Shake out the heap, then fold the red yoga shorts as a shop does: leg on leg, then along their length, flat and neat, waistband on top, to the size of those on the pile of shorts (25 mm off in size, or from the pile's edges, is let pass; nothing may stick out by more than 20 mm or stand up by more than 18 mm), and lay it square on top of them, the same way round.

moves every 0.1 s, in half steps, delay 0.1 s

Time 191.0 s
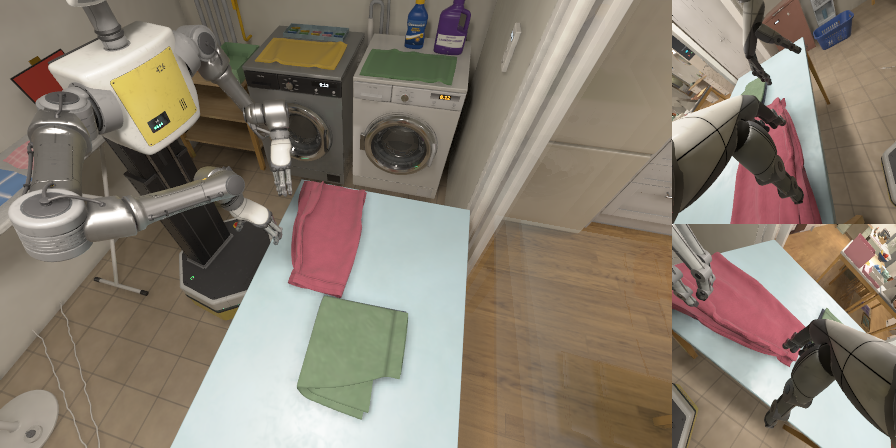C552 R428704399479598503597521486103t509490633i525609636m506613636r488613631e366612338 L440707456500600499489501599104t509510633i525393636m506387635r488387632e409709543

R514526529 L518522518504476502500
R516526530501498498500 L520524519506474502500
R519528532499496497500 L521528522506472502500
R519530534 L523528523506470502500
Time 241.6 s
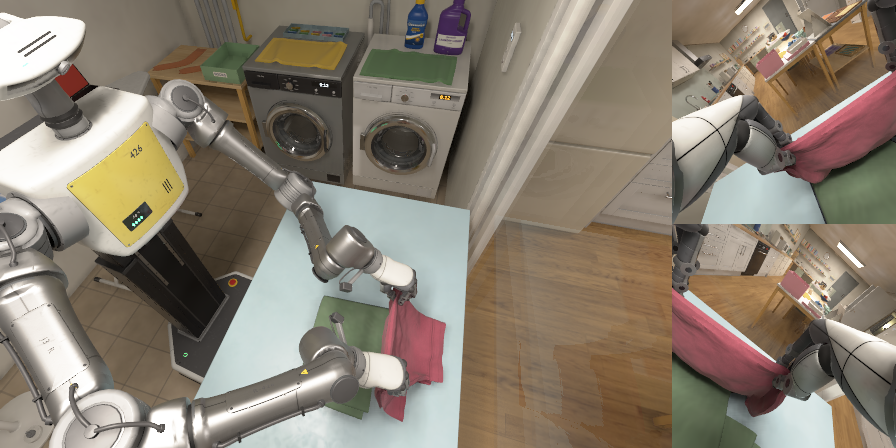C552 R518704292518598496597482485002t516535634i525552635m502554637r488551632e410631260 L529704341518598496405518525002t516466635i525449635m509446637r489447632e456686424

R458520507t504536483 L461520512501500503500t505459481
R458520508501500503500t504536483 L461522512500500504500t505459481
R458520508500500504500t504536483 L461520512t505459481
R460520507t504536483 L460520514501500503500t505459481
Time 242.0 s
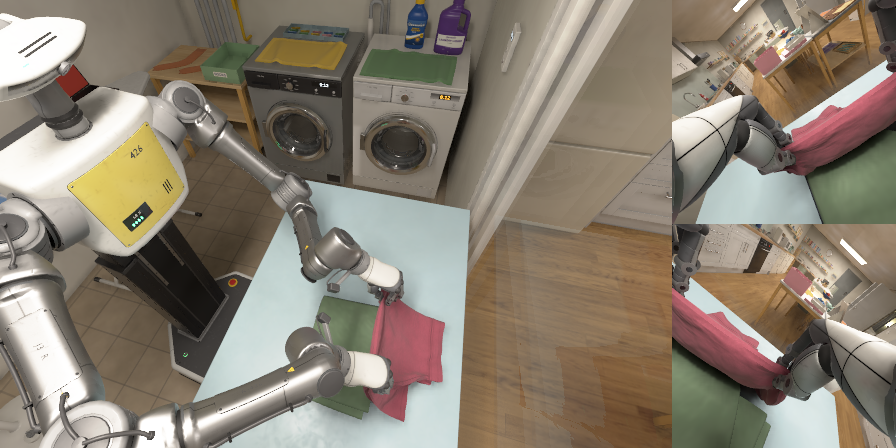C552 R510709294516599497598484485002t516535634i525552635m502554637r488551632e406633257 L522709342516599496405516525002t516466635i525449635m509446637r489447632e451691427

R460518507t504536483 L461520512t505459481
R460518507t504536483 L462520513501500503500t505459481
R460518507501500503500t504536483e483522493 L462520513t505459481
R464518509t504536483e483520493 L465520511t505459481
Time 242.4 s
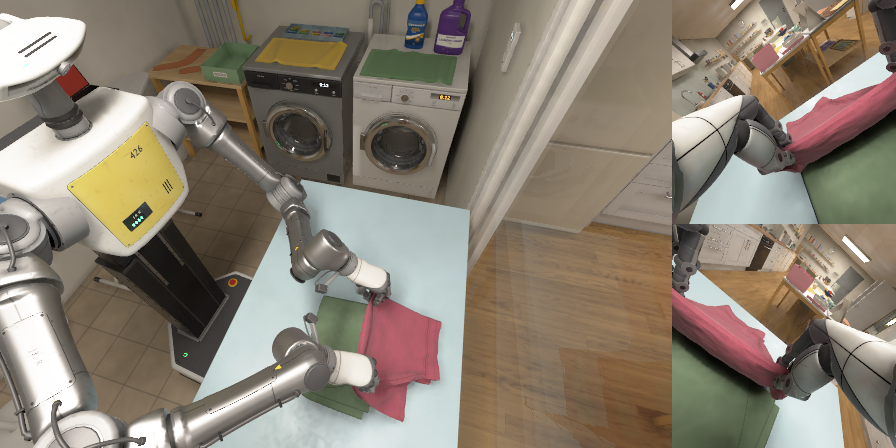C552 R502713295515599497598485485002t516535634i525553635m502554637r488551632e402636255 L514713344515599496404515525002t516466635i525449635m509446637r489447632e447695429

R465518507499500502500t504536483 L465518511t505459481
R466516508t504536483 L467518512t505459481
R466516508t504536483 L469518511t505459481
R467516506t504536483 L469516511t505459481e490508509
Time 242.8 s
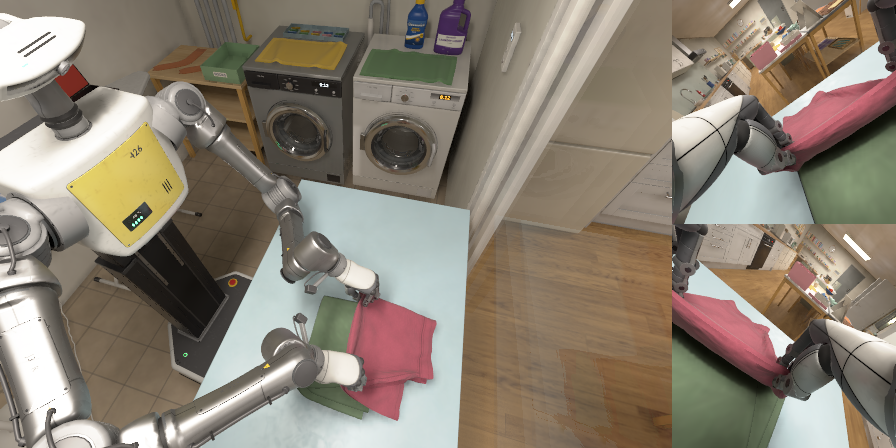C552 R496717297514599497598486485002t516535634i525552635m502554637r488551632e398639253 L507717346514599496404515525002t516466635i525449635m509446637r489447632e442699431

R468516504t504536483 L470516509t505459481
R470516505t504536483 L472516510t505459481
R472514506t504536483 L472514510t505459481
R474512506t504536483 L474514511t505459481
